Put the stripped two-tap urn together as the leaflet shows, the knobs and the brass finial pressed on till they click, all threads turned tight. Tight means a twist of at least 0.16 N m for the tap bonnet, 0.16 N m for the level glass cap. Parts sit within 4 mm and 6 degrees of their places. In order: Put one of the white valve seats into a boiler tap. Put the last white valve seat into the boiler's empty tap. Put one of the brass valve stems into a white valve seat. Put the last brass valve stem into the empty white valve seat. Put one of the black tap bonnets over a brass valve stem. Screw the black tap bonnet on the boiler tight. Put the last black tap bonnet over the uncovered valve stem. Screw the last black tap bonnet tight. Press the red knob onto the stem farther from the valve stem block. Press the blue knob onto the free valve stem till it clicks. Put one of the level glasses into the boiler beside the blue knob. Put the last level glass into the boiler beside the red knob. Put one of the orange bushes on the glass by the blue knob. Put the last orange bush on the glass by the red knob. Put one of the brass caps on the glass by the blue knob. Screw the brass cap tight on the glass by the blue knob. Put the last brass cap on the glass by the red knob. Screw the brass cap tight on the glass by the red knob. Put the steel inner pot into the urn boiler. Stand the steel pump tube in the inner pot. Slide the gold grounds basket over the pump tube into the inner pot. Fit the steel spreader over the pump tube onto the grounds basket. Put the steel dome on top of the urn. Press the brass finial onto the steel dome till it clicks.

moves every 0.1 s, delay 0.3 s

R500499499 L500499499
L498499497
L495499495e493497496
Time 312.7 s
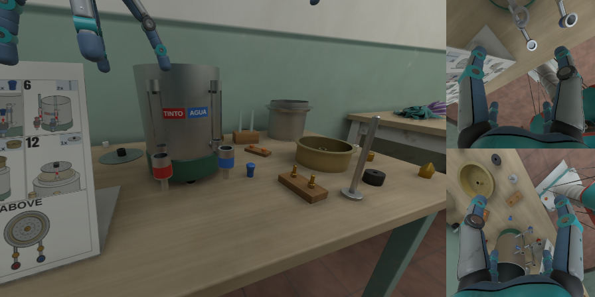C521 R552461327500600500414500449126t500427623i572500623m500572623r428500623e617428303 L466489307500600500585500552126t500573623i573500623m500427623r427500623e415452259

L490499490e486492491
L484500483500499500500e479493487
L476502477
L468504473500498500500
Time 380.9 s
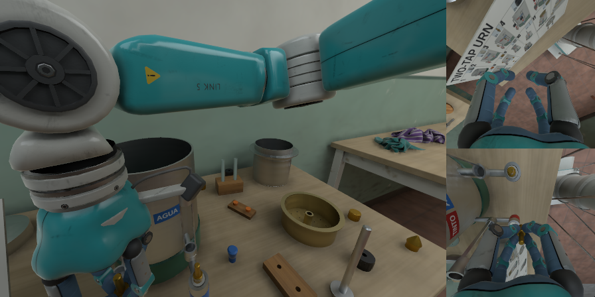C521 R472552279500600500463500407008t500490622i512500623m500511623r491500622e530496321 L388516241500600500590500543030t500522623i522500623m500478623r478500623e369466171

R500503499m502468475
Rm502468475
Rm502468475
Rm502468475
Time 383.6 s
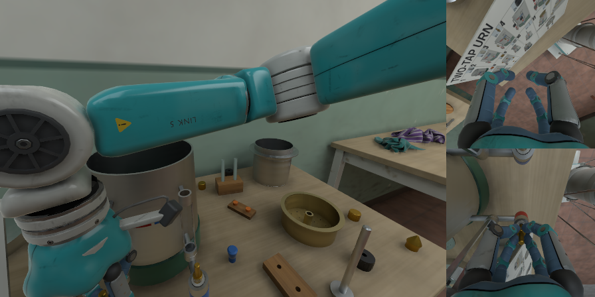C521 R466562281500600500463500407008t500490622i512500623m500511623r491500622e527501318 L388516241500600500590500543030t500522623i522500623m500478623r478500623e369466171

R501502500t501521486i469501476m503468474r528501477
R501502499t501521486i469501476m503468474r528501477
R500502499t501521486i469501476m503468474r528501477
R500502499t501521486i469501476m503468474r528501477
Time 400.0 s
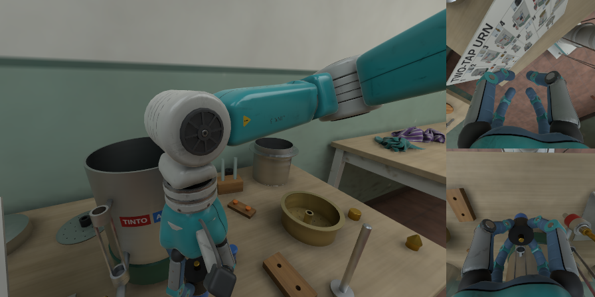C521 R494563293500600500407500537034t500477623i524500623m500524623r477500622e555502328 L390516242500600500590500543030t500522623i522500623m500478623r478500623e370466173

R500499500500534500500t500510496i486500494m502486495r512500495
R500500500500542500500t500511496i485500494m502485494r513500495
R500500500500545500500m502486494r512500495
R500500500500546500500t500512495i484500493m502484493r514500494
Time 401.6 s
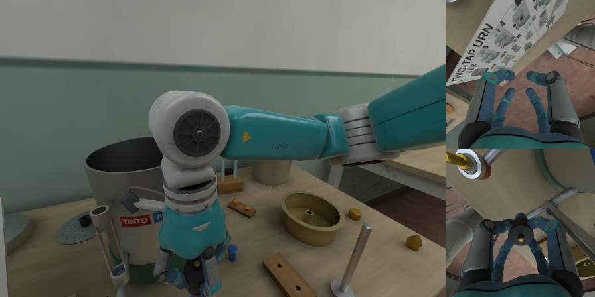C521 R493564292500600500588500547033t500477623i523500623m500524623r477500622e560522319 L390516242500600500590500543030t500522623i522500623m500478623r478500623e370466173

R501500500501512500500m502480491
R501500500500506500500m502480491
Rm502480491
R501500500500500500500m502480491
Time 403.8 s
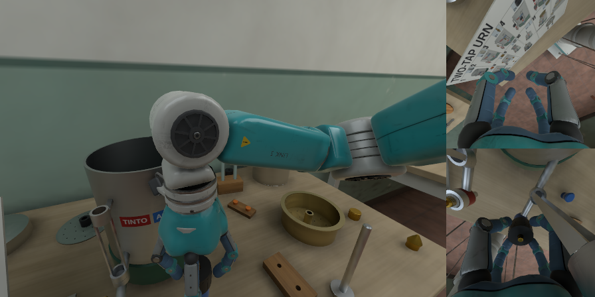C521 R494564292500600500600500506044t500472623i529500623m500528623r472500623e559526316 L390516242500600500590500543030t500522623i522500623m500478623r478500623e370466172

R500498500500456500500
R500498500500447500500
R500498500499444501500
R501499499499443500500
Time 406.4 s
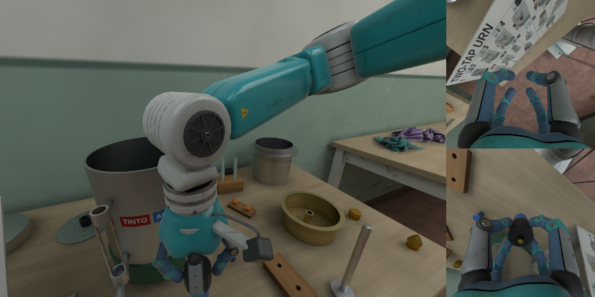C521 R493564293500600500401500485039t500474623i526500623m500526623r474500623e551490331 L390516242500600500590500543030t500522623i522500623m500478623r478500623e370466172

Rt500508496i486500494m500485493r514500494
Rt500513494i480500490m500478490r521500491
Rr519500491
hold
R501498500500507500500m500480491
R501498500500518500500r518500492
R501498499500529500500
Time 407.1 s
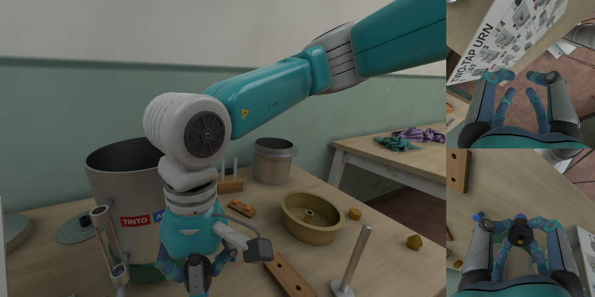C521 R493564292500600500401500485034t500477622i523500623m500524623r476500622e551490331 L390516242500600500590500543030t500522623i522500623m500478623r478500623e370466172

R501498499500539500500
R501498500500545500500
R501498500500546500500
R501498499500547499500
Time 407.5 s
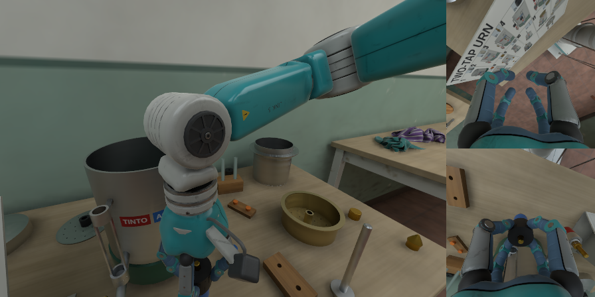C521 R493564292500600500402500518034t500477622i523500623m500524623r476500622e552492331 L390516242500600500590500543030t500522623i522500623m500478623r478500623e370466172

R501498499500547499500
R501498500500546500500
R501498500500546500500
R500498499500547500500
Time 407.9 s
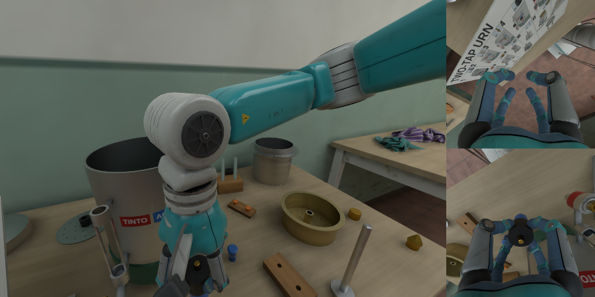C521 R493564292501600500437501578034t500477623i523500623m500524623r476500622e554497330 L390516242500600500590500543030t500522623i522500623m500478623r478500623e370466172

R500498499501547500500
R500498499501547500500
R500498499500547500500
R500498499500546500500
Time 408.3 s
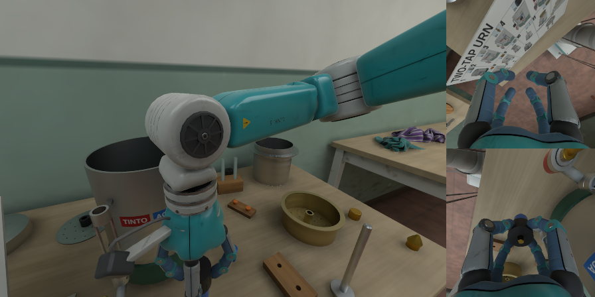C521 R493564292500600500503500600034t500477623i523500623m500523623r476500622e555503328 L390516242500600500590500543030t500522623i522500623m500478623r478500623e370466172

R501497499500546500500
R500497499500546500500
R500498499500545500500
R500497499500536500500
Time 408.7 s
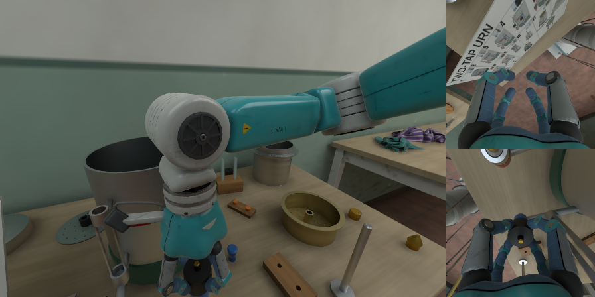C521 R493564292500600500574500567034t500477623i523500623m500523623r476500622e557510325 L390516242500600500590500543030t500522623i522500623m500478623r478500623e370466172

R500497499500525500500
R500497499500519500500
R500497499500514500500
R500497499500508500500
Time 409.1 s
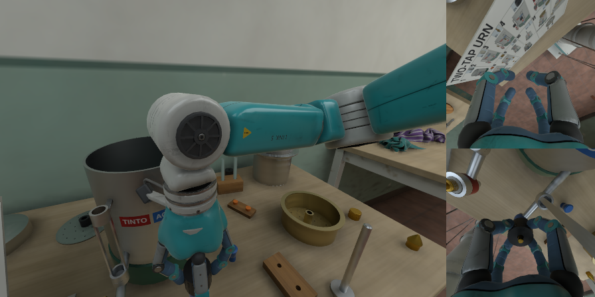C521 R493564292500600500598500519033t500477623i523500623m500523623r476500622e558515323 L390516242500600500590500543030t500522623i522500623m500478623r478500623e370466172

hold
hold
Rt500510496i485501494m500484493r515501494
Rt500504499i494500498m500494498r506500498
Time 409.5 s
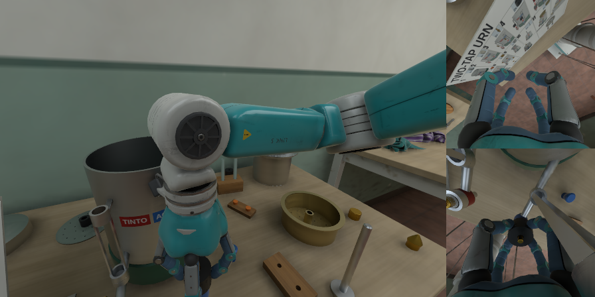C521 R493564292500600500600500505034t500477623i523500623m500523623r476500622e559516322 L390516242500600500590500543030t500522623i522500623m500478623r478500623e370466172

Rt500499500i501500500m500501500r499500500
Rt500498500i502500500m500502500r498500500
Rt500497500i503500500m500503500r497500500
Rt500497500
hold
Ri502500500m500502500r499500500
Rt500499500r499500500
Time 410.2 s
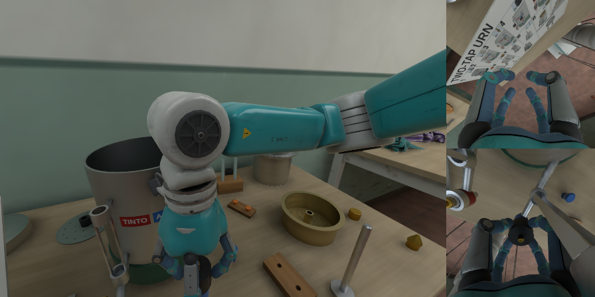C521 R493564292500600500600500506039t500474623i526500623m500527623r474500623e558516322 L390516242500600500590500543030t500522623i522500623m500478623r478500623e370466172

R501499500500494500500t500499500r499500500
R501499500500486500500t500499500i501500500r499500500
R501499499500475500500
R500499500500464500500r499500500
R500499500500453500500i501500500
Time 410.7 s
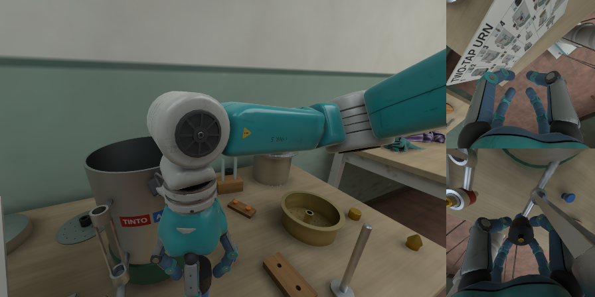C521 R493564292500600500600500509044t500472623i528500623m500529623r472500623e558516323 L390516242500600500590500543030t500522623i522500623m500478623r478500623e370466172

R500499500500446501500
R500498500500442501500
R501498499500442500500
R501499499500443500500
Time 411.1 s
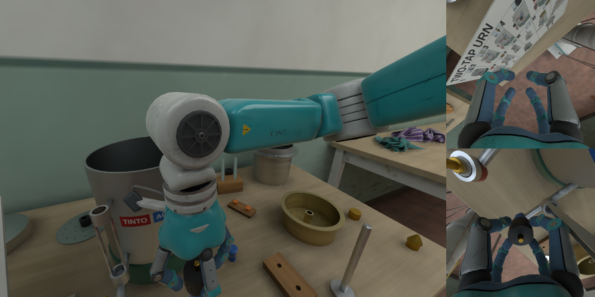C521 R494564292501600500582500558045t500471623i528500623m500529623r471500623e557510325 L390516242500600500590500543030t500522623i522500623m500478623r478500623e370466172

R500499499500443500500
R500499500500443500500
R501499500500443500500
R501499499499443500500
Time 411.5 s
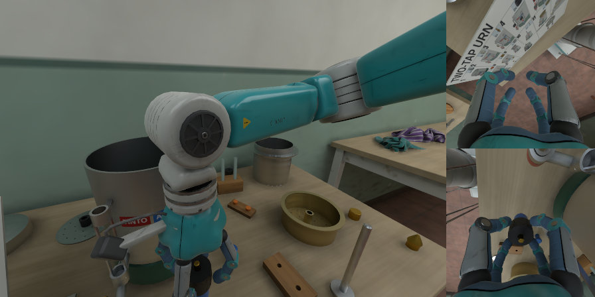C521 R493564292500600500507500600045t500471623i529500623m500529623r471500623e555502328 L390516242500600500590500543030t500522623i522500623m500478623r478500623e370466172

R500498500499442501500
R500498500500442501500
R501499499500444500500
R500499499500455500500
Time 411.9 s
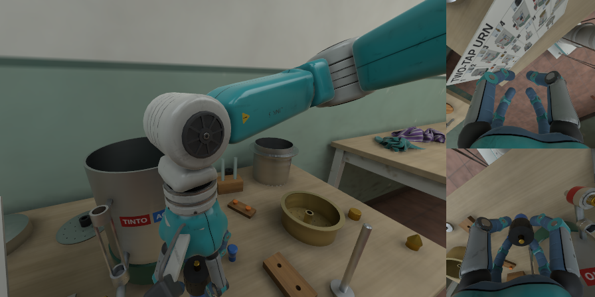C521 R493564292501600500428500569045t500471623i529500623m500529623r471500623e553495330 L390516242500600500590500543030t500522623i522500623m500478623r478500623e370466172

R500499499500470500500
R501499500500481500500
R500498500500488500500
R500498500500494500500
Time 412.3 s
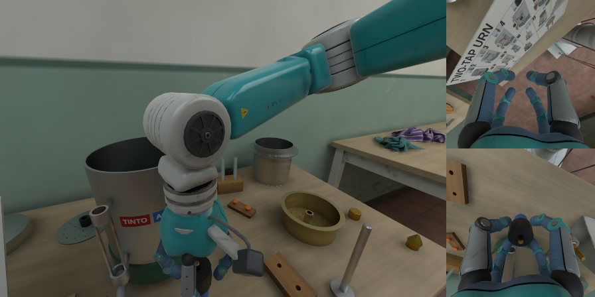C521 R493564292500600500400500497045t500471623i529500623m500529623r471500623e550489331 L390516242500600500590500543030t500522623i522500623m500478623r478500623e370466172

R500499500500498500500
R500499500
hold
Rt500503500i497500500m500496500r502500501
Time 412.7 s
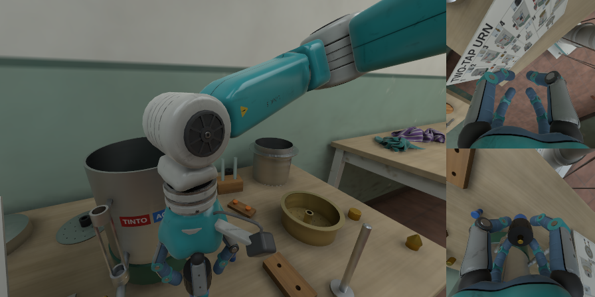C521 R493564292500600500403500476045t500471623i529500623m500529623r472500623e550488331 L390516242500600500590500543030t500522623i522500623m500478623r478500623e370466173

Rt500505500i495500500m500494500r504500500
Ri495500500r505500500
Rt500505500i495500500m500494500r506500500
Rt500501500i499500500m500498499r501500500
Rt500505498i492500497m500491496r508500497
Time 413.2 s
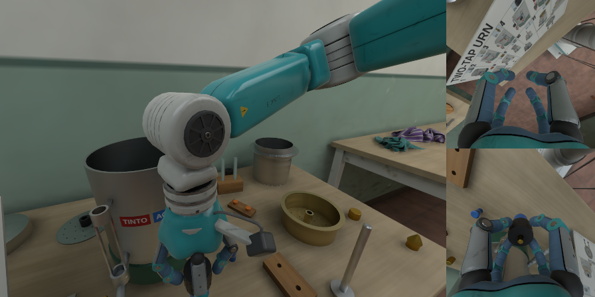C521 R493564293500600500403500476038t500474623i526500623m500526624r474500623e550488331 L390516242500600500590500543030t500522623i522500623m500478623r478500623e370466172

Rt500510495i485500493m500483492r516500493
Rt500514493i480500490m500478490r521500490
Ri481500491
Rr519500491
R501498499500501500500t500513495
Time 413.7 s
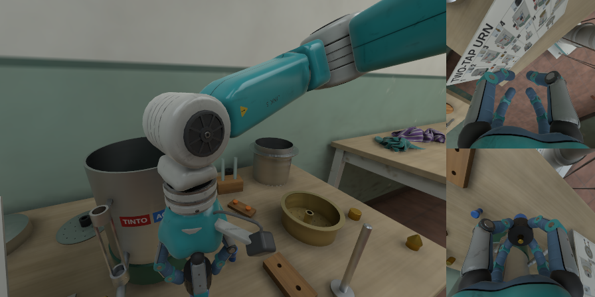C521 R493564292500600500403500476035t500476623i524500623m500524623r476500623e550488331 L390516242500600500590500543030t500522623i522500623m500478623r478500623e370466172

R501498499500510500500
R500498499500521500500
R500498499500532500500
R500498499500541500500
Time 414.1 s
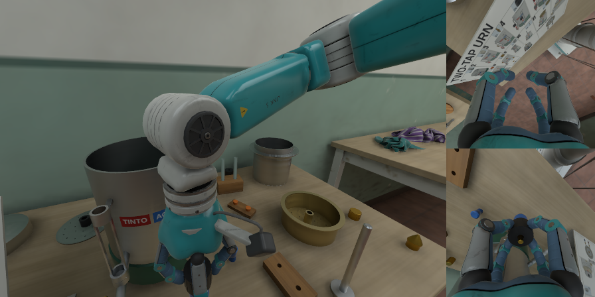C521 R493564292500600500403500477034t500477622i524500622m500524623r476500623e550488331 L390516242500600500590500543030t500522623i522500623m500478623r478500623e370466172

R501498499500546500500
R500498499500547500500
R500498499501547500500
R500498499500547500500
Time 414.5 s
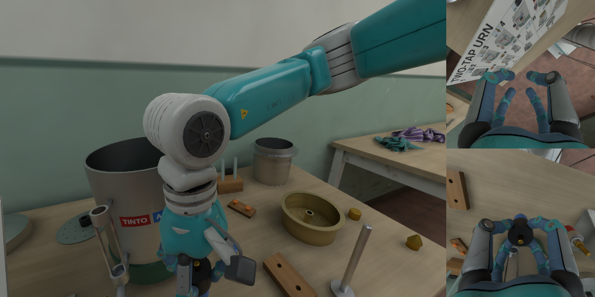C521 R493564292500600500403500522034t500476623i524500622m500524623r476500623e551491331 L390516242500600500590500543030t500522623i522500623m500478623r478500623e370466172

R500498499500547500500
R501498499500547500500
R500498499500546500500
R500497499500547499500
